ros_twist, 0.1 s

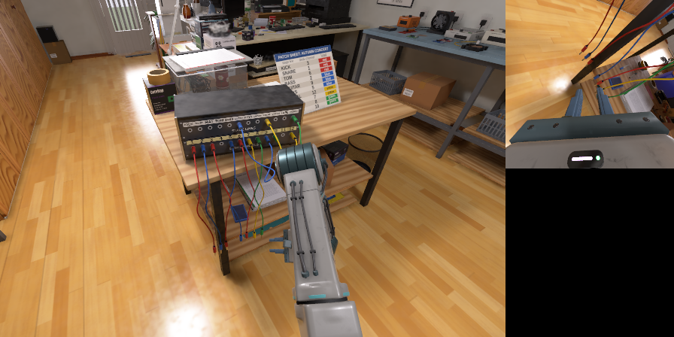R 532 -46 498, 54 57 -62, 81 -14 58, 27. Base. Head -11 39. Camera 8 134 1316, 76 -15 -63, -19 -98 0

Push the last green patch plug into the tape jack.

twist: {linear: {x: 0.163, y: -0.032, z: -0.239}, angular: {x: 0.82, y: 0.52, z: -1.15}}
gripper: {position: 0.027}
cmd_vel: {linear: {x: 0.000, y: 0.000}, angular: {z: 0.00}}
head: {pan: 0.00, tilt: 0.00}
